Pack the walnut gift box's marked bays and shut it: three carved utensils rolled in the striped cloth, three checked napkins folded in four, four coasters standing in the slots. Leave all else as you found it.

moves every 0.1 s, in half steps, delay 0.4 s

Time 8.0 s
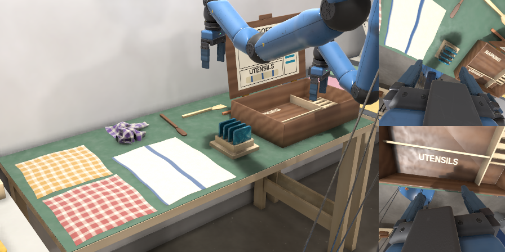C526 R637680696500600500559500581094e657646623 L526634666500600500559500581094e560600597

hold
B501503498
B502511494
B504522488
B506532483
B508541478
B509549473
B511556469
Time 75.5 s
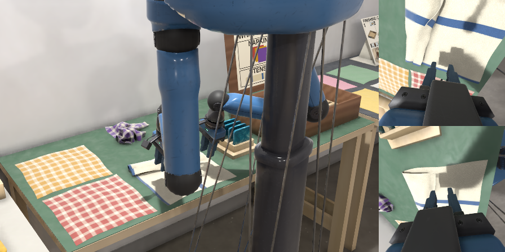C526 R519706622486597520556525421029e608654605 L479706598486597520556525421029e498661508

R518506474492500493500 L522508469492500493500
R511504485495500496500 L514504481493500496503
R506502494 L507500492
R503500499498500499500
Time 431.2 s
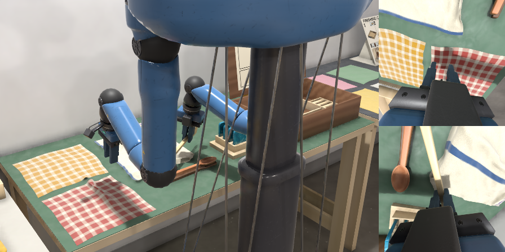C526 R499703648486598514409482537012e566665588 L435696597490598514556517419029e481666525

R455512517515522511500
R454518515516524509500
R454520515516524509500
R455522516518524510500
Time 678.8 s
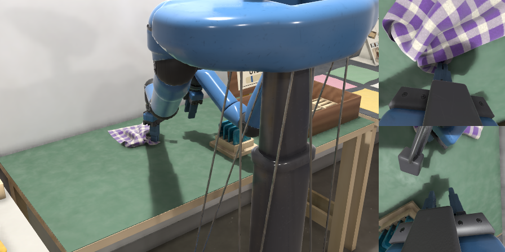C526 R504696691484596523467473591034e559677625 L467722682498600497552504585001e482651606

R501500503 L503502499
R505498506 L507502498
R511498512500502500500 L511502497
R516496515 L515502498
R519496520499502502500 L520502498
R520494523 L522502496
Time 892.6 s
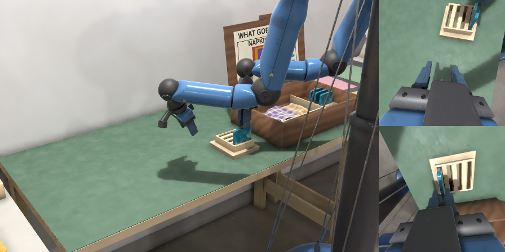C526 R556695656501600500442500581017e636631656 L504689639529584545561520423050e565635597

R499510502
hold
hold
hold
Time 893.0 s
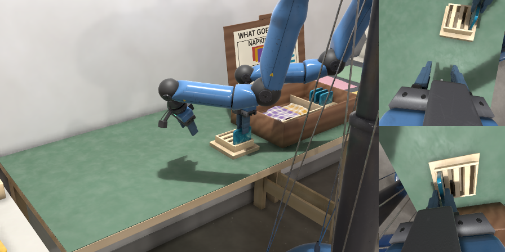C526 R555700656500600500442500581017e634630656 L504689639529584545561520423050e565635597

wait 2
R501500498500500500493
hold
R500500500
hold
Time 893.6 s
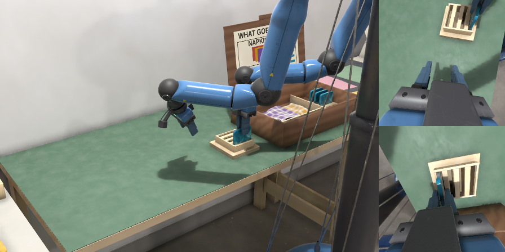C526 R555701656500600500442500581017e634630656 L504689639529584545561520423050e565635597

hold
R502500501500500500497
hold
hold
hold
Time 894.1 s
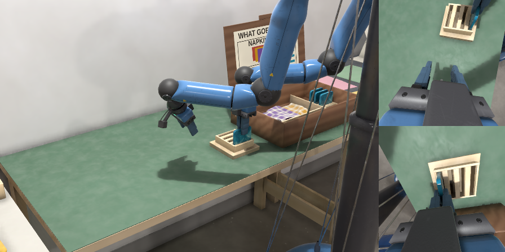C526 R555701656500600500442500581010e634630656 L504689639529584545561520423050e565635597

R500500500500500500497
hold
hold
R500494500
R500488500
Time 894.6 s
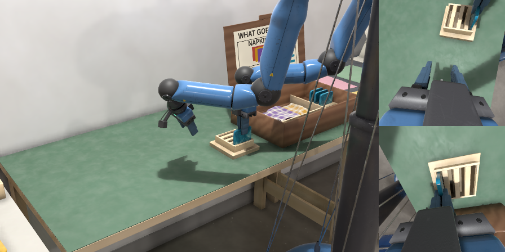C526 R555701656500600500442500581008e634630656 L504689639529584545561520423050e565635597

R500480500
R500472500
R500462500
R502454501
R514442509
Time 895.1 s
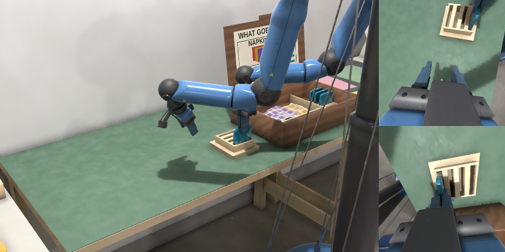C526 R555700656500600500442500581008e634630656 L504689639529584545561520423050e565635597

R528434519
R541436529
R551444539
R552454548
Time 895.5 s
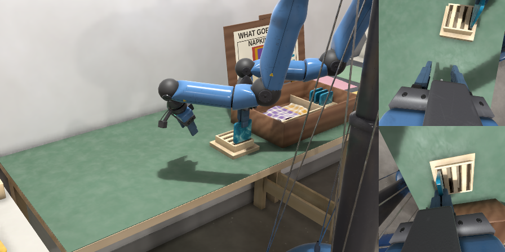C526 R555692656500600500442500581008e635631656 L504689639529584545561520423050e565635597

R550464555
R543480565
R538494574
R536500580
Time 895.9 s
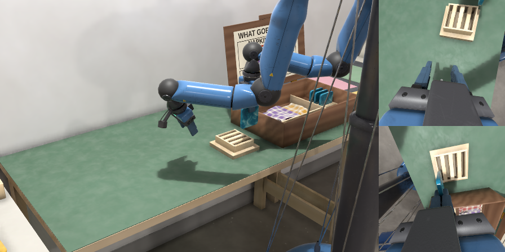C526 R563679662500600500442500581008e642633657 L504689639529584545561520423050e565635597

R536500580
R536500580
R536498580
R537498578
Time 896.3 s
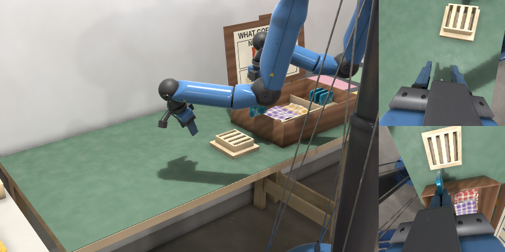C526 R573674676500600500442500581008e649635660 L504689639529584545561520423050e565635597

R542500576
R550504568
R560506558
R568508552
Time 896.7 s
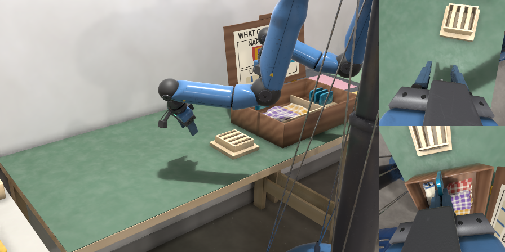C526 R581674694500600499442501581008e652635663 L504689639529584545561520423050e565635597

R571510549
R571508549
R573510548
R576510540
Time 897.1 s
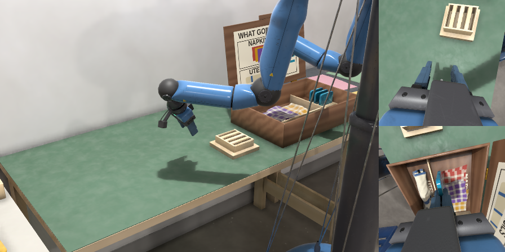C526 R592674709500600499442500581008e656635664 L504689639529584545561520423050e565635597

R579510530
R580508525
R583508522
R585508522
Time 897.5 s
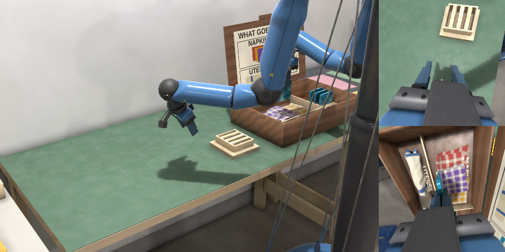C526 R608677720500600499442500581008e661636663 L504689639529584545561520423050e565635597

R585510522
R582510525
R580510527
R577510536
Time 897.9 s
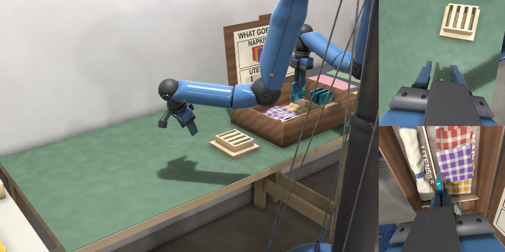C526 R626679726500600500442500581008e666637658 L504689639529584545561520423050e565635597

R574510546
R571510549
R568512550
R568518550
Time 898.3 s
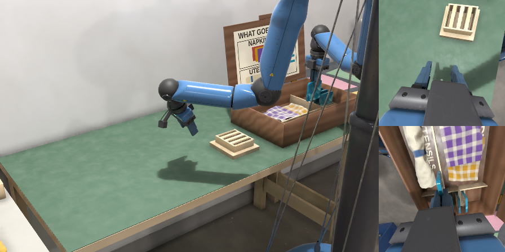C526 R645681731500600500442500581008e667637656 L504689639529584545561520423050e565635597

R563524547
R537528528
R512530510
R500528500
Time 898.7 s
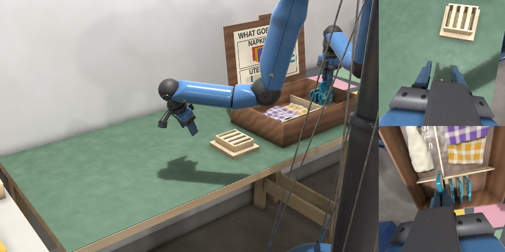C526 R661684741500600500442500581008e667636662 L504689639529584545561520423050e565635597

R496524499
R498520499
R500520500
R499520502
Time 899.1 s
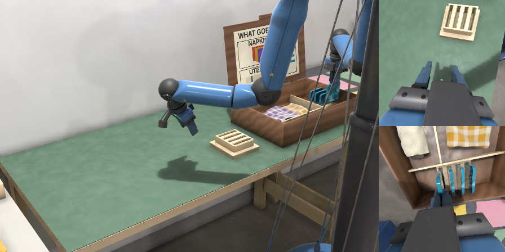C526 R670690747500600500442500581008e668636668 L504689639529584545561520423050e565635597

R500520500
R500518500
R501520498500502500500
R501520498
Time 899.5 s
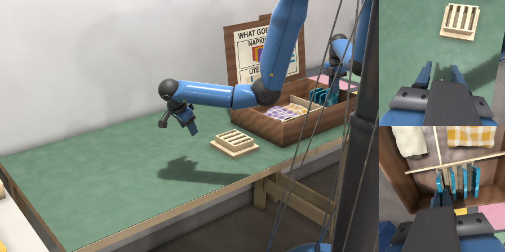C526 R669695747500600500442500581008e668636667 L504689639529584545561520423050e565635597

R501518498
R501516498
R501512498
hold
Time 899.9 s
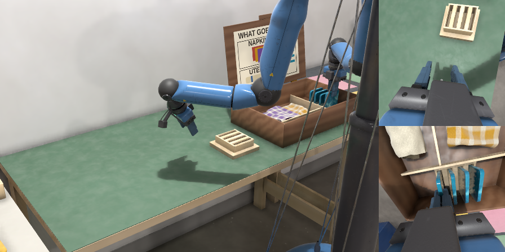C526 R669700748500600500442500581008e668636668 L504689639529584545561520423050e565635597

hold
R503500499498500499509
hold
hold
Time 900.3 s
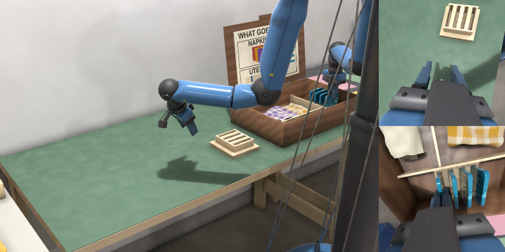C526 R669703748500600500442500582008e668636668 L504689639529584545561520423050e565635597

hold
R500500500
hold
hold
R499494502
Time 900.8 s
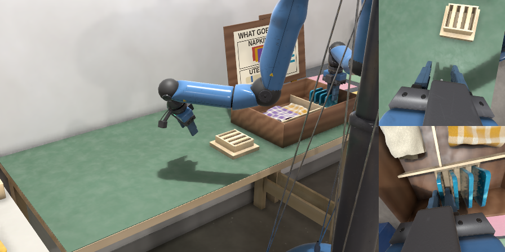C526 R670704747500600500442500581017e668636668 L504689639529584545561520423050e565635597

R500488500
R500480500
R500474500
R500474500
R498476499
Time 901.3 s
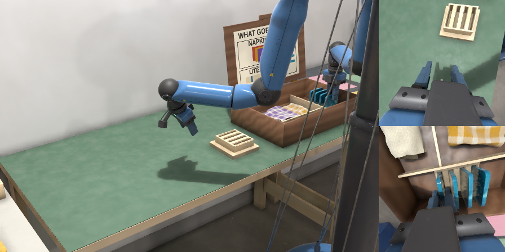C526 R669703747500600500442500582017e668636668 L504689639529584545561520423050e565635597

R495462503504500499500
R491446508509500497503
R485434516517500493500
R478426523524500491504
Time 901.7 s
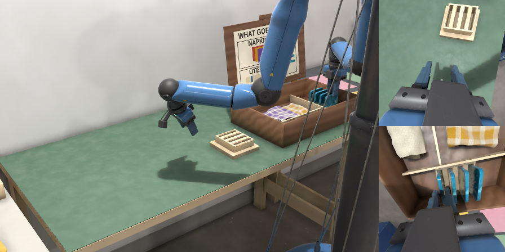C526 R669698747500600500442500582017e668636668 L504689639529584545561520423050e565635597

R471424525528500490500
R471424525528500490500
R471424527524500489500
R470424529521500486503
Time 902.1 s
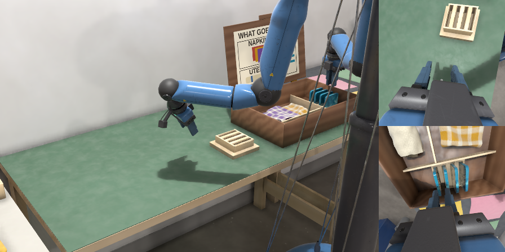C526 R667685750504599510442494581017e667636665 L504689639529584545561520423050e565635597

R468426528518502483500
R466426527516502482500
R467428525516502482500
R467426525516502482500
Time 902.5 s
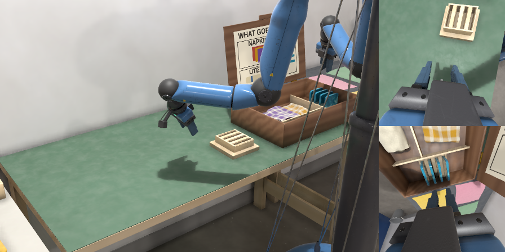C526 R660668756513595529441484579024e666636663 L504689639529584545561520423050e565635597

R467426525516502482500
R465426525516502482503
R465426525516502482500
R467426525514502481504
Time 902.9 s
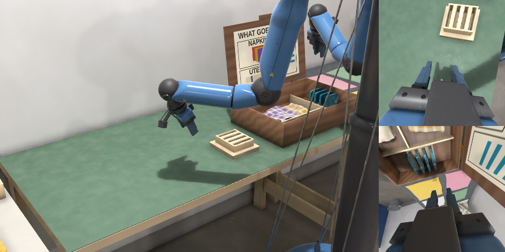C526 R653652762526588541440482578024e663635669 L504689639529584545561520423050e565635597

R466426527511502478500
R465428527508504475500
R463428526506506475500
R461430526503506471500
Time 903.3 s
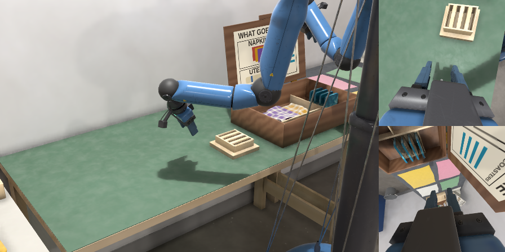C526 R645635767539577550438481576028e656633677 L504689639529584545561520423050e565635597

R461430526501508469500
R461432526501508471503
R460438529500506473500
R456448535497504476500
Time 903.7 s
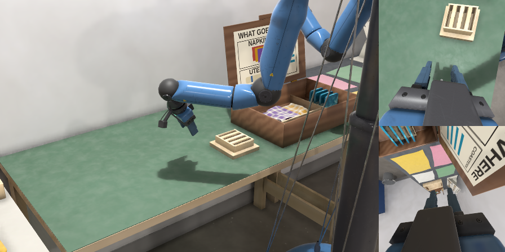C526 R637619773554566552438489578028e645628688 L504689639529584545561520423050e565635597

R450462541493502481500
R444476547491500489500
R446486546490500493500
R454492540489500495500
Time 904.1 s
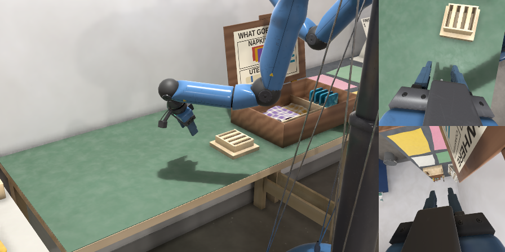C526 R628605779570552549442503581031e632618698 L504689639529584545561520423050e565635597

R468494528493498496500
R483496516496498499500
R494498506
R499500502
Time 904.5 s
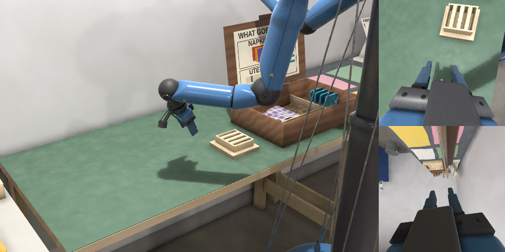C526 R617600789575549544443514581031e622605708 L504689639529584545561520423050e565635597

R500500500500500500500
R500500500
hold
hold
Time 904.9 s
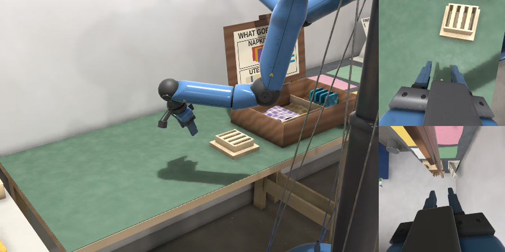C526 R613599793576549543443517580031e618598711 L504689639529584545561520423050e565635597

B500507500
B500518500
B500530500
B500540500
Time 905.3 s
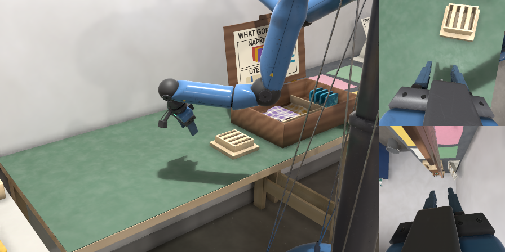C526 R613599793576549543443518580031e618598711 L504689639529584545561520423050e565635597

B500546500
B500548500
B500545500
B500539500
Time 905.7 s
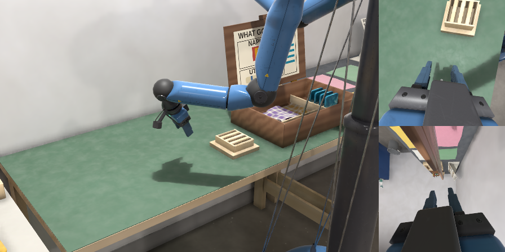C526 R607600788576550543443518580031e612598707 L497688635529585545561520423050e559635593

B500529500
B500518500
hold
hold
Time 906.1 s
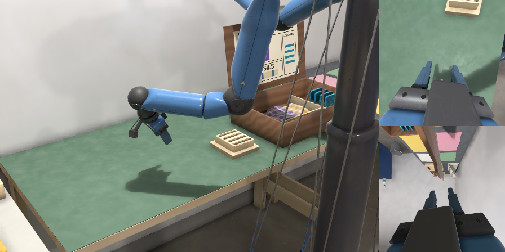C526 R587599775576549543443518580031e595598695 L478689621529584545561520423050e542635581

R509504505 B500500500
R511506505500500500497
R510510503
R513514506
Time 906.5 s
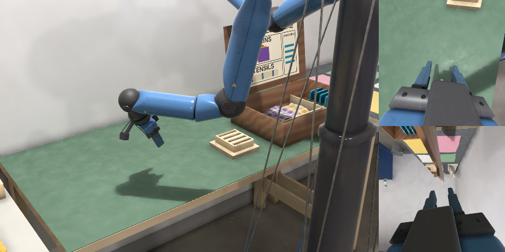C526 R582599771576549543443518580031e588598690 L473689618529584545561520423050e535635576

R520518510500500500496
R526522512499500502497
R529526515
R531526516
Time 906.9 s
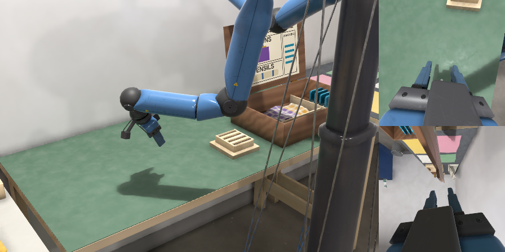C526 R585601773576549543443518580028e589599690 L474689618529584545561520423050e535635576

R527524515
R524520511
R522518511
R520516510
